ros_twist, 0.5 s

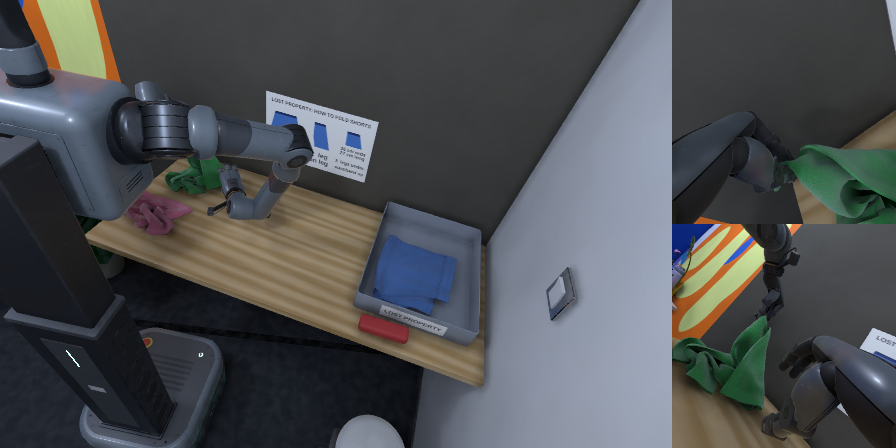R 495 -140 104, 62 35 -70, 61 35 71, 64, tips 17 6 124, 27 87 125, 6 87 124, -16 87 121. L 655 73 200, 14 -1 -99, -98 15 -14, 0, tips 16 -37 124, 24 -52 125, 6 -52 125, -13 -48 121. Base. Camera -496 -589 954, 73 2 -69, 15 -98 14

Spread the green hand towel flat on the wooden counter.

right_twist: {linear: {x: -0.005, y: -0.017, z: 0.015}, angular: {x: 0.00, y: 0.00, z: 0.08}}
right_gripper: {position: 0.065}
right_thumb: {thumb_x: 0.000, thumb_y: 0.000, thumb_z: 0.000}
right_index: {index_x: 0.000, index_y: 0.000, index_z: 0.000}
right_middle: {middle_x: 0.000, middle_y: 0.000, middle_z: 0.000}
right_ring: {ring_x: 0.000, ring_y: 0.000, ring_z: 0.000}
left_twist: {linear: {x: -0.040, y: -0.040, z: 0.108}, angular: {x: -0.01, y: -0.06, z: 0.00}}
left_gripper: {position: 0.000}
left_thumb: {thumb_x: 0.000, thumb_y: 0.000, thumb_z: 0.000}
left_index: {index_x: 0.000, index_y: 0.000, index_z: 0.000}
left_middle: {middle_x: 0.000, middle_y: 0.000, middle_z: 0.000}
left_ring: {ring_x: 0.000, ring_y: 0.000, ring_z: 0.000}
cmd_vel: {linear: {x: 0.000, y: 0.000}, angular: {z: 0.000}}
